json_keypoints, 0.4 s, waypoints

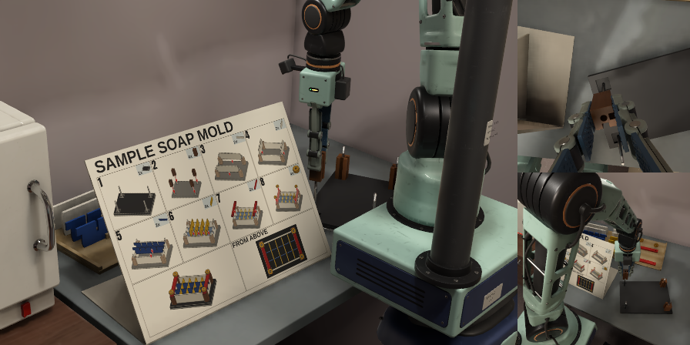R 368 -118 146, -1 0 -100, 38 -93 0, 23. Base. Camera -543 996 796, 62 -65 -43, -71 -70 3
{"arm": {"points": [369.1, -118.0, 266.0, 360.0, -98.3, 146.0, 376.3, -138.4, 146.0]}, "base": [0.0, 0.0, 0.000]}

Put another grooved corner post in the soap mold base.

{"arm": {"points": [369.1, -117.3, 257.7, 362.0, -102.6, 137.7, 374.2, -132.7, 137.7]}, "base": [-0.8, 0.8, 0.000]}
